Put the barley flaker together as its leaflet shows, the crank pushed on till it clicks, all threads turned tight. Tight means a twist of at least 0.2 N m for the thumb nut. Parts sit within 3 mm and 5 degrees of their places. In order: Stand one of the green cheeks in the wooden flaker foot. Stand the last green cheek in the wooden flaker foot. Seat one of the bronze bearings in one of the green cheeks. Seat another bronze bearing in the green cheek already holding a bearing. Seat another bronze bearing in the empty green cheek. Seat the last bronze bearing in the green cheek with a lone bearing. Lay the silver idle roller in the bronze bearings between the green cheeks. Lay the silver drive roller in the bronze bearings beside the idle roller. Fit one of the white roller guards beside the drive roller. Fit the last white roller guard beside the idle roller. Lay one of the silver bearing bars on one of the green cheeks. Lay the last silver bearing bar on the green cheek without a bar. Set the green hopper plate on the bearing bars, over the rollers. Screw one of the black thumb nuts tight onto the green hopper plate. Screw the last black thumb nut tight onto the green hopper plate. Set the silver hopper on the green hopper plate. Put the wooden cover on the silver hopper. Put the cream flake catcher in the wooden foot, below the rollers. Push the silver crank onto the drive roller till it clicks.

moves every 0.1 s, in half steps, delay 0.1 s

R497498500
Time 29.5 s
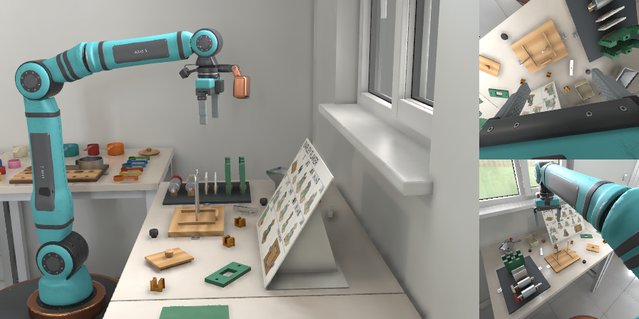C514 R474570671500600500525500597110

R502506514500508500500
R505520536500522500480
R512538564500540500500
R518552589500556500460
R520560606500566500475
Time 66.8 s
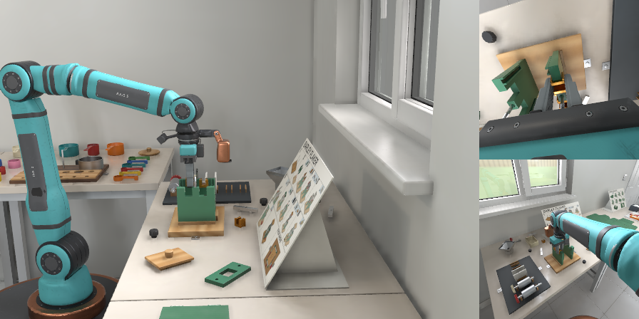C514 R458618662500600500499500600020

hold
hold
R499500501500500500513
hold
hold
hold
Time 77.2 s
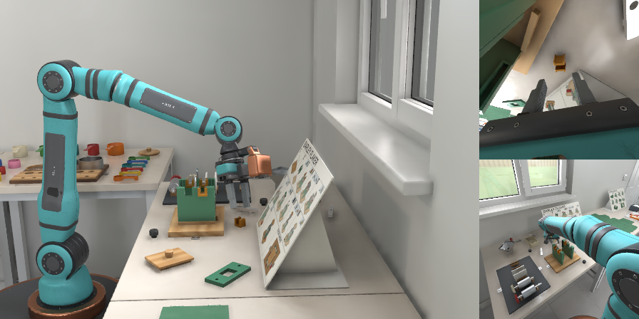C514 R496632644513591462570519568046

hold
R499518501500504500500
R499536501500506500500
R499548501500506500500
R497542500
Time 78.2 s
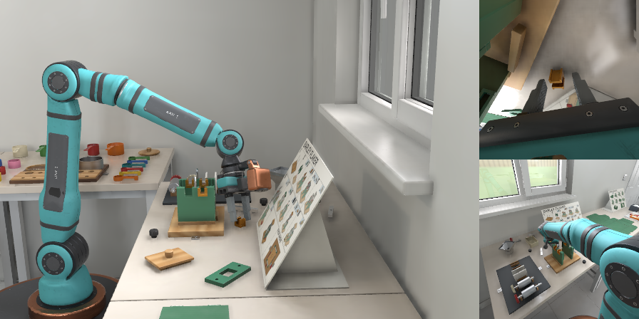C514 R496642644512591460573519566046

R497498500500500500460
R497498500500500500468
hold
R500498500
hold
hold
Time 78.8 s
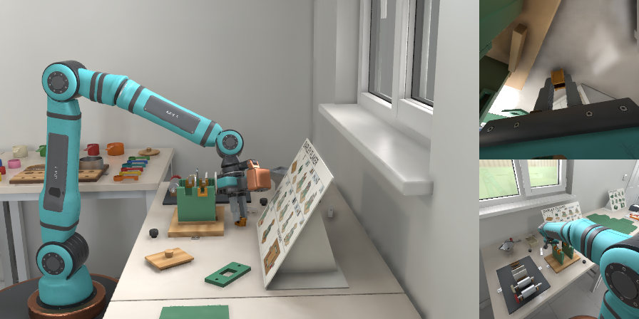C514 R496642644512591460573519566020

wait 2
R499472501
R497444503500496500500
R489408502499486499500
R477386502500474497500
R462372497503462494500
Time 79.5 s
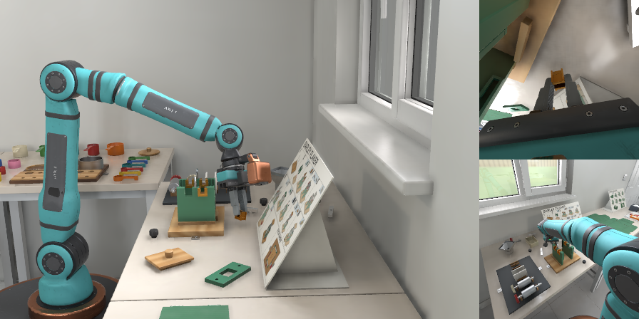C514 R496635644513591461571519568020

R447366492508452490500
R428368487509444489500
R413376484512440489500
R399394487512440492500
R390416486514442495500
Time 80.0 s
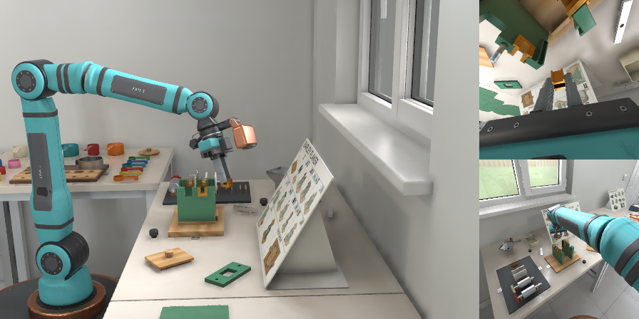C514 R485608643530591473545512589020

R393450489511448498500
R401478489511456501500
R420510492510462502500
R435532494508468503500
R459546497506476503500
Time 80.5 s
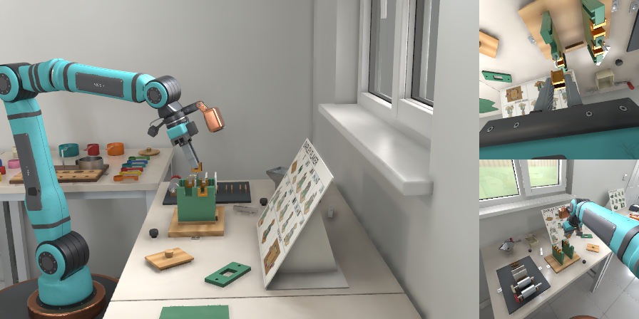C514 R464598640538592494510503599020

R477548499504486502500
R492534500
hold
R497504500
hold
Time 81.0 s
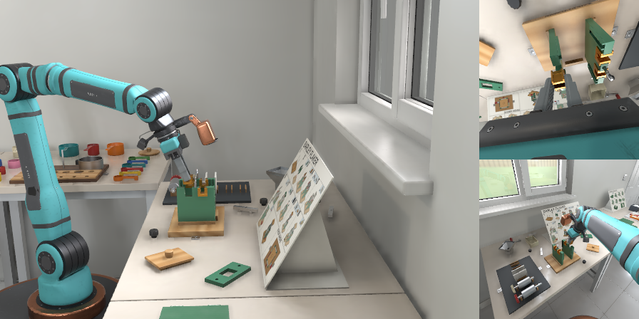C514 R459607640538593501499500600020

R499498501
hold
hold
R499510501
R497522503
R497534503
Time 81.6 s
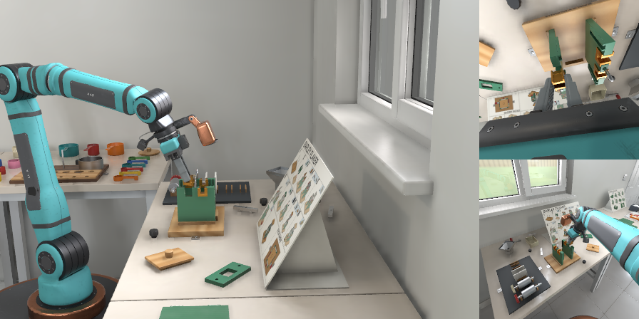C514 R459608640538593501499500600020

R497536503
R499534501
R499532501
R497522500
hold
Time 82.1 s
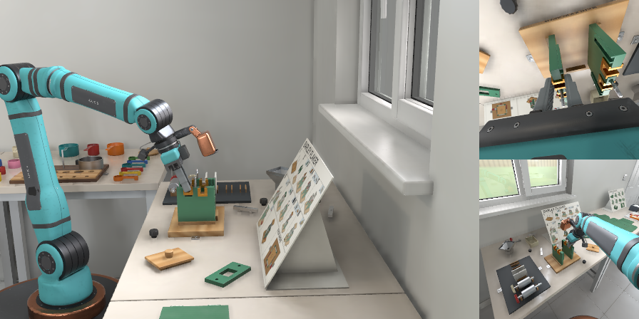C514 R459616640537593501499500600020

hold
hold
R499500501499500501513
hold
hold
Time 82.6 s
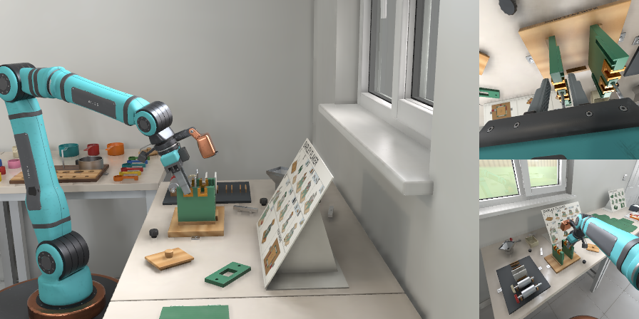C514 R459616640538593501499500600033

hold
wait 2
R496474501500504500500
R493454507499510501500
R484444528500526506500
R477456556499542511506
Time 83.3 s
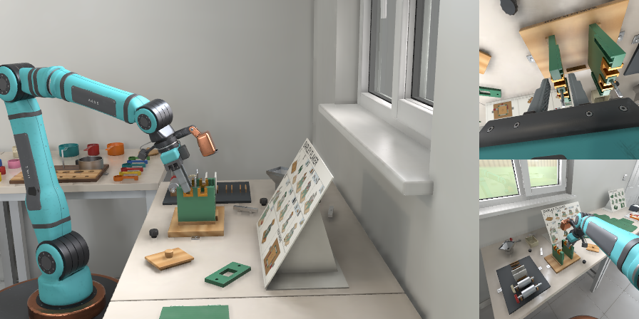C514 R458614640537593500501500600033

R474474591501558516500
R473486616502566517509
R476498635503568516500
R480506642506568516505
R487514649508570515500
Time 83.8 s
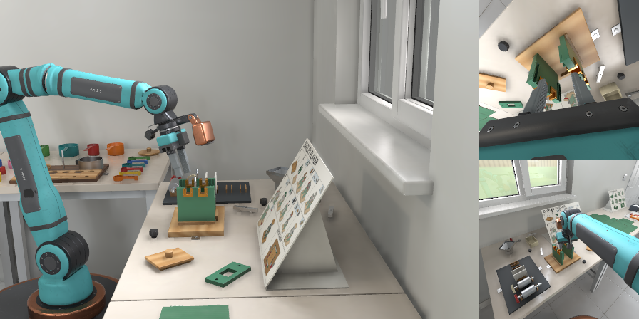C514 R454608659525596488539502592043

R492522655512572513503
R495530661515572513500
R496534663518572511500
R498536664519574509500
R500538664519574507500
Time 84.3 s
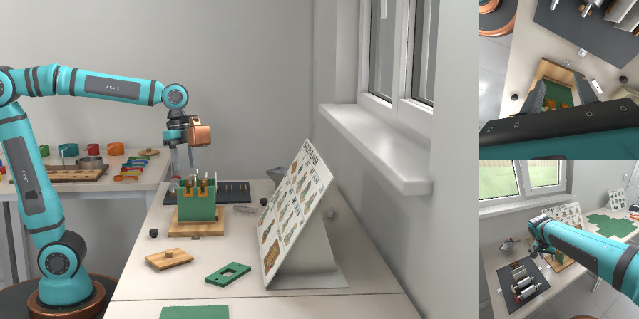C514 R452613691509599486579502561051

R502538654519572507500
R502538639520568504500
R502540606517558504500
R501546572514546501500
R499540541510530502500
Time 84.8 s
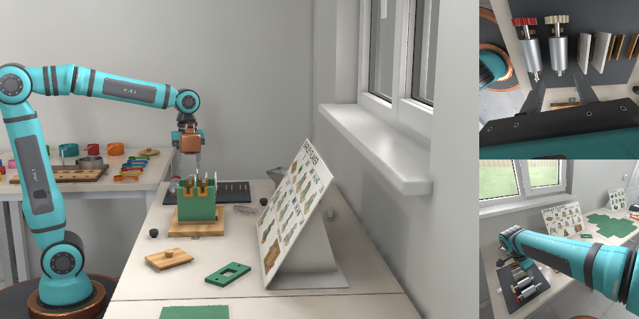C514 R453621721501600495599500514051

R499524520
hold
hold
hold
R499528499
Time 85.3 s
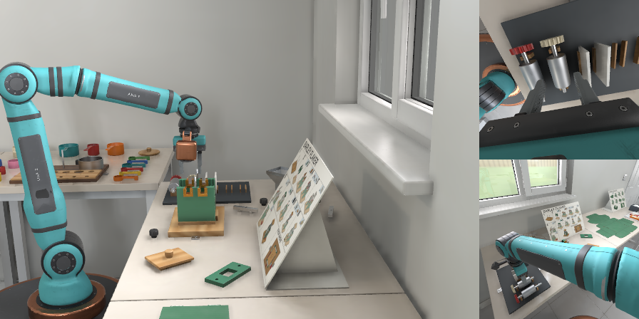C514 R453626726500600499600500501051

R500556497
R500574497
R499568499
R497544500
hold
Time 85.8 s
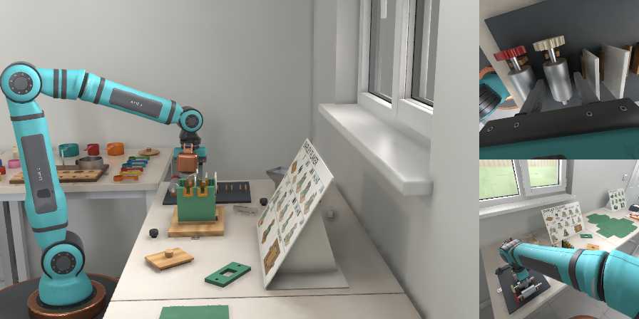C514 R453638726500600500600500501051

hold
R499498499
R499498499501500499460
R499498499501500499460
R499498499500500500460
R497498500500500500490
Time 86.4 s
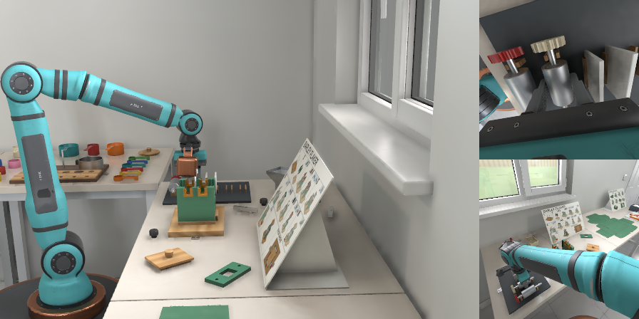C514 R453639726500600500600500501038

R497498500500500500490
R497498500500500500490
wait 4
R500470497
R501442489500502500500
R507414464
R512402433500504497500
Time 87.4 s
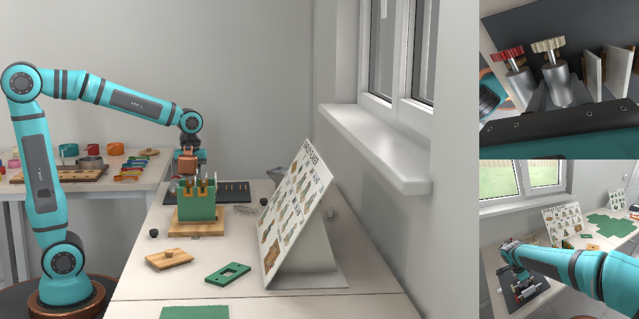C514 R454636726500600500600500501038

R526406401
R540412380
R553422368499500499500
R562428363
R562434360497500497500
